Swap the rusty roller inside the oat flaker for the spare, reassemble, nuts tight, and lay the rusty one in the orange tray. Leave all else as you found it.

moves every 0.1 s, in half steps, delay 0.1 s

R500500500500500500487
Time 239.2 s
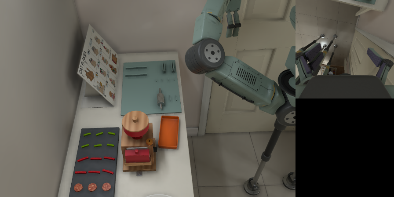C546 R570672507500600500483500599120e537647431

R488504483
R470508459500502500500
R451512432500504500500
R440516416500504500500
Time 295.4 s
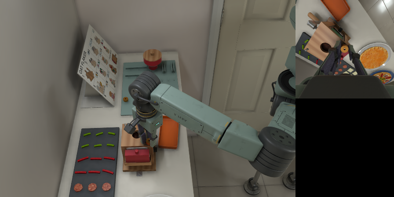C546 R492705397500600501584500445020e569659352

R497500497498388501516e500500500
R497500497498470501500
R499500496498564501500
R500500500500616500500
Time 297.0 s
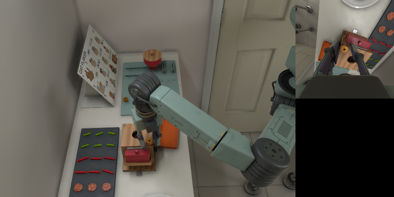C546 R491705397500600500401500488037e565667350

R500498500500626500500e502500499
R500500500500628500500e500500500
R500500500500628500500
R500500500500628500500e500498500
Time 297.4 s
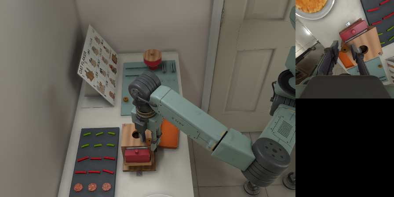C546 R492705397500600500429500570037e565668350

R500502500500628500464
R502500499500626500500e497510499
R501500502500620500500e500500500
R498500501500574500500e505484503
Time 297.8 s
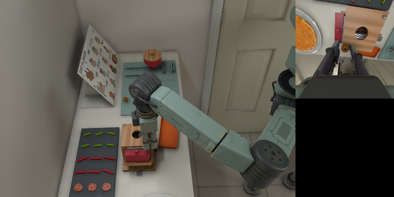C546 R491705397500600500509500600024e565669350

R499498498498532501500
R499498496500506500500
hold
hold
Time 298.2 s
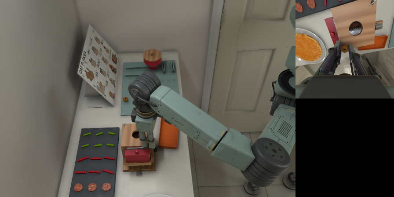C546 R491705397500600500523499597021e565668350

hold
R499496496498484501500
R499492496498464501500
R499492496498426501500
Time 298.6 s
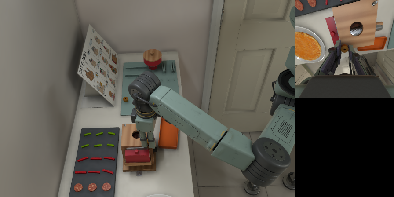C546 R491705397500600500512500599020e565667350

R499492496498394501500
R499492496500374500500
R499492496500368500500e518454511
R499492498498372501500e511472507
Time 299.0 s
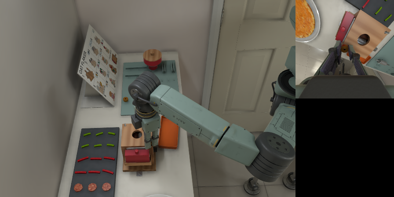C546 R491705397500600501438500578020e568660351

R499492498498370501500e508484504
R499492498500368500500e499498503
R499492498500372500500e501492504
R499492498500370500500e498500501
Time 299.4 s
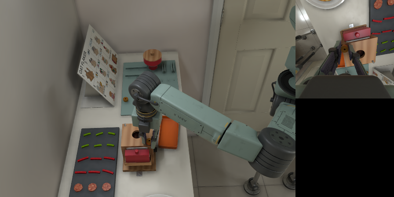C546 R491705397500600500400500500020e569659352

R499492498500372500500e501496502
R499492498500370500500e498502501
R499492498500370500500e501494502
R499492498500370500500e501494502
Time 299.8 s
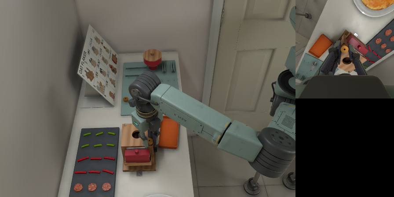C546 R492705397500600500437500422020e569659352

R499492498500370500500e501492504
R499492498500370500500e498504501
R497492499500372500500e501496502
R497492499500370500500e501494502
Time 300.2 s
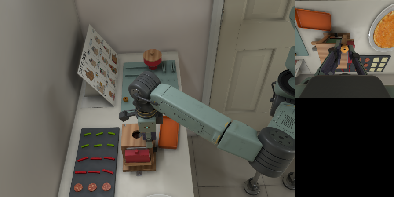C546 R492705397501600500522500403020e568659352

R497492499501372502500e503494501
R497492499499370503500e500500500
R497492499498370501500e501498502
R497492497498370501500e501496502
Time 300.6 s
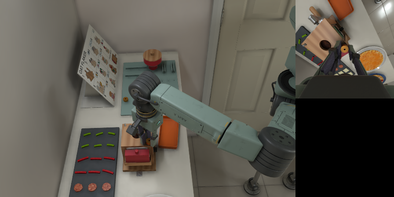C546 R492705397500600500590500457020e569659352

R497492497500372500500e501496502
R499492496500372500500e506482506
R499492496498378501500e510468512
R499492496498420501500
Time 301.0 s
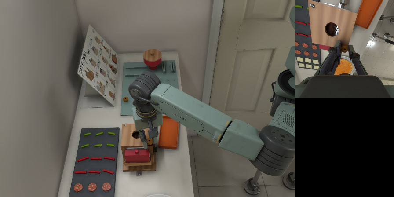C546 R492705397500600501591500542020e570656353

hold
hold
R499494496498498501500
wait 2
R499494496498498501516
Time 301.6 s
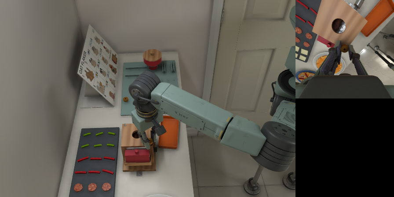C546 R492705397500600501584500554020e570655353

hold
hold
R498500501500500500500
hold
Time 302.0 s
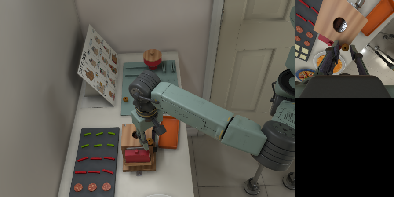C546 R491704396500600500584500555036e570654353

hold
hold
R500502500
R500506500500508500500
R500506500500550500500
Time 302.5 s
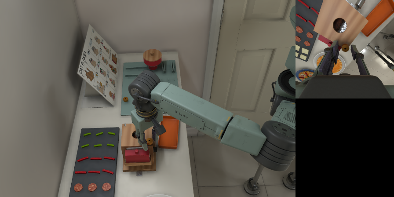C546 R491705396500600500585500553036e570655353

R500502500500596500500
R500500500500622500500
R500500500500626500500
R502500499500628500500
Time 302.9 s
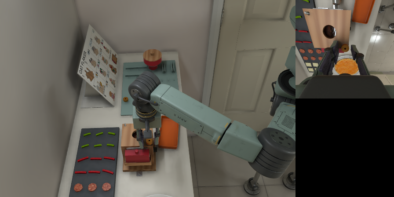C546 R491705397500600500598500480036e568661351

R500500500498626501500
R500500500498626501500e484538495
R501500502500626500500e492522496
R500500500500626500500e497506499
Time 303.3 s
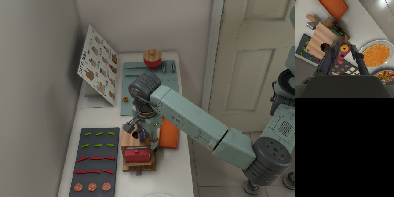C546 R491705397500600500545500411036e565668350

R500500500500624500500
R500500500500626500500e501496502
R500502500500626500500
R502498499498626501500e504490501
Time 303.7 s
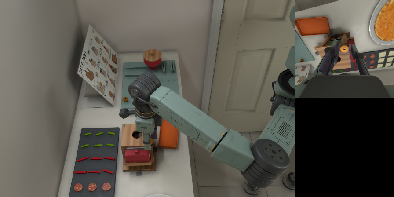C546 R491705396500600500460500408036e565668350

R500500500500626500464e500498500
R500500500500626500500e498502501
R500500500500618500500e503494501
R500500500500580500500
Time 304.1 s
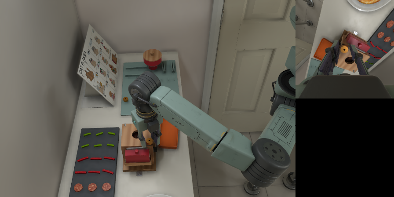C546 R491705397500600500404500472025e565667350

hold
hold
hold
hold
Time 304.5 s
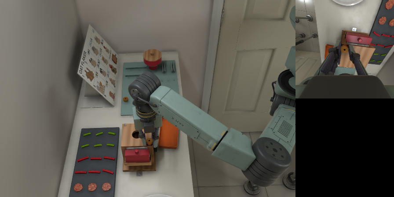C546 R492705397500600500401500486021e566667350

hold
R500496500500486500500
R500492500500466500500
R500492500500430500500
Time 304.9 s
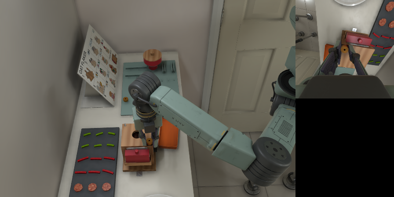C546 R492705397500600500403500475020e566666350

R500492500500398500500
R500498500500376500500
R500500500500372500500
R498500501500374500500e508484504
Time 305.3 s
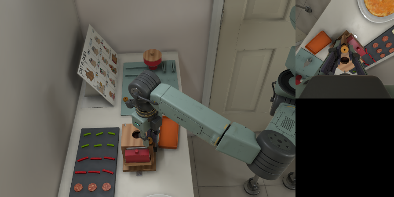C546 R492704397500600500450500414020e568659352

R497500499500376500500e505490503
R497500499501376502500e499504498
R497500499499374503500e502498499
R497500499498374501500e497506499
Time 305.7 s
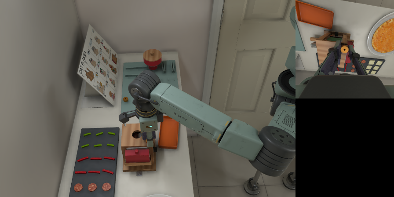C546 R492704397500600500535500406020e569658352

R497500499500376500500e501496502
R497500497501374502500e499504498
R497500497499374503500e502498499
R497500497498374501500e500500500
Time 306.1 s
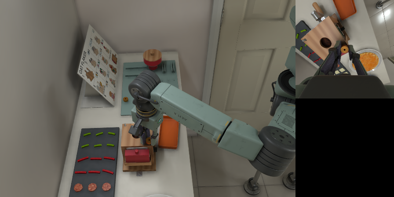C546 R492704397500600500594500467020e569659352

R497500497500372500500e501494502
R499500496500374500500
R499500496498380501500
R499500496498424501500
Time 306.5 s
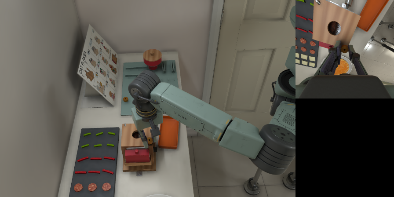C546 R492704397500600501586500551020e570655353

hold
hold
hold
R501478496
R498458501498504501500
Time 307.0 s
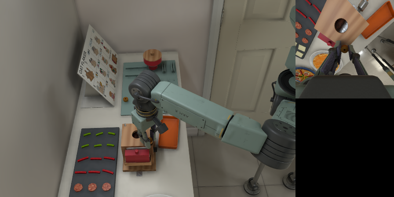C546 R491704397500600501578500562020e571653354

R491456519498518501500
R484474549500538500500
R474500576499558498500e443518531
R468516596500570500500e426530538
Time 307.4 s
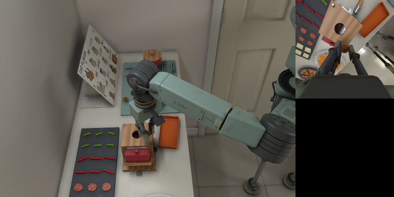C546 R489697403500600500588500548020e564652359

R463530608500578500500
R465538608500578500500
R466544605501578502500
R467548601501576502500
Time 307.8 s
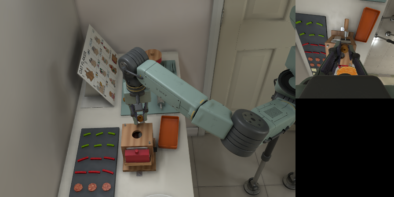C546 R482703424501600500600499496020e549659369

R467552601501578502500
R464556599501578502500
R468560596501578502500
R470564591501576502500
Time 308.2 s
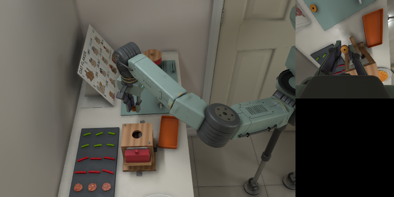C546 R475714445500600500583500444020e536667383

R472574582501576502500
R474580571500574500500
R483576545500556500500
R492564521501536502500
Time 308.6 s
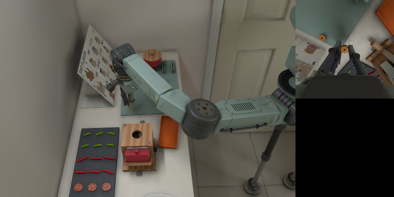C546 R470729461501600499543499410020e528677394

R497544503503516501500
R500524500
R499510498
hold
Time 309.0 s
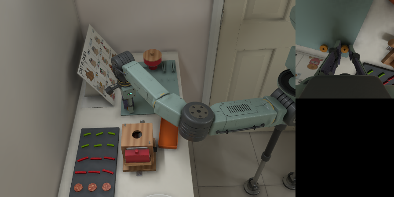C546 R469738463500600500533500406020e528680394

hold
hold
R500500500500500500516
hold
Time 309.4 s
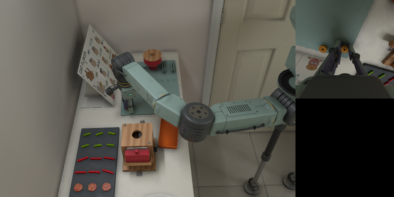C546 R469738462500600500533500406020e528680394

hold
hold
hold
hold
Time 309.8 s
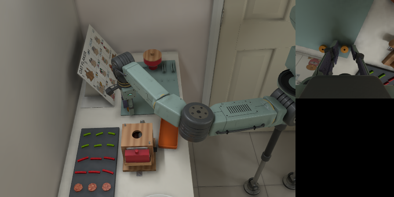C546 R469738462500600500533500406036e528680394

R500496500
R500484500
R501464497500506500500
R505440484500532500500
R513422467500558500513
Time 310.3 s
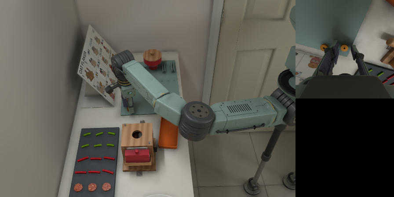C546 R469733462500600500530500405036e529677393

R520418443500576500500
R526424429500582500500
R530434417500582500500e533486437
R533438412500584500500
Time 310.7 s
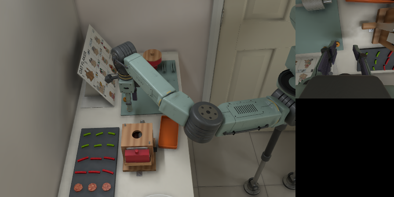C546 R474716450500600500476500403049e535671382

R532446410500584500500
R534450408497582499500e553470437
R536454402497584499500e558470438
R536460402499584498500
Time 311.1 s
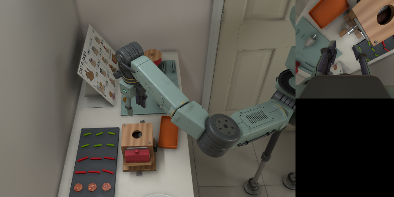C546 R481705431499600500426500432049e545667369

R536468401499584498500e557488442
R532478404499580498500e560486445
R526496424500564500500
R519518448500548500500e535506466
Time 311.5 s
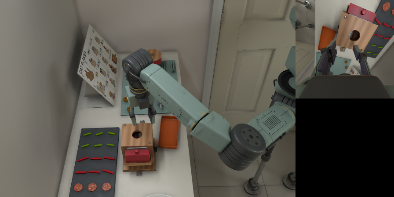C546 R488699411500600500401500483049e557666357

R509538476497526499500e526496481
R503544491497510499500e514496491
R500536500
R499522498500500500476
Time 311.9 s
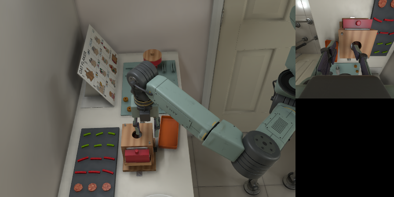C546 R490706406500600500400500500049e560667354

R500508500
hold
hold
hold
